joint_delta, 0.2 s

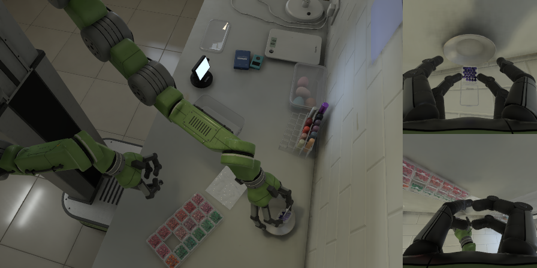R joints -10 -53 47 123 153 98 55, 392 -131 101, 55 15 -82, -27 96 0, 0, tips 0 -1 147, 18 11 108, -18 11 108, -18 -11 108. L joints -27 44 10 38 158 63 78, 746 -117 61, 58 -22 -78, 39 92 4, 99, tips 18 57 147, 18 -57 147, -18 -22 145, -18 23 145. Torso joints 640. Camera 613 -378 904, -16 47 -87, 96 27 -3

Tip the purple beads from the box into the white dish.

R500500500500500500500500t500501499i500500500m500501501r500499501 L494415515585497417576499t500500500i500500500m500515495r500485495
